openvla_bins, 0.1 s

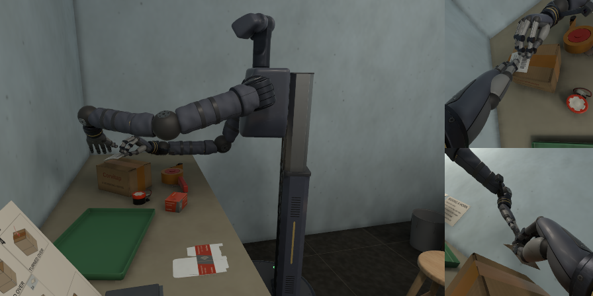R -425 22 1295, -58 54 -61, -23 -83 -51, 0, tips 15 42 123, 21 52 125, 3 55 124, -12 54 121, -27 51 109. L -463 53 1179, 11 97 23, 30 19 -94, 29, tips 56 -104 74, 27 -143 97, 4 -153 102, -18 -145 98, -40 -122 85. Base. Camera 1320, 1 -97 -25

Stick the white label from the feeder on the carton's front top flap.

128 134 129 128 128 128 1 128 128 128 128 128 128 128 128 128 128 128 128 128 128 128 129 128 132 127 126 122 78 128 128 128 128 128 128 128 128 128 128 128 128 128 128 128 128 128 128
